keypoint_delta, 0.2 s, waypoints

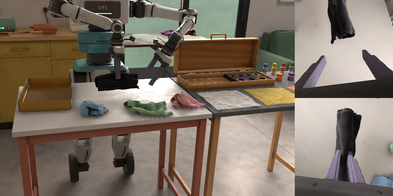R -143 519 1726, 1 100 0, 29 0 -96, 17. L 23 541 1768, -52 86 -1, -28 -16 95, 100. Base. Camera 618, 1 35 94, 100 -3 0

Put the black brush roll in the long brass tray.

R497481497501500497498500505 L495482495519513487511504515 B500500500
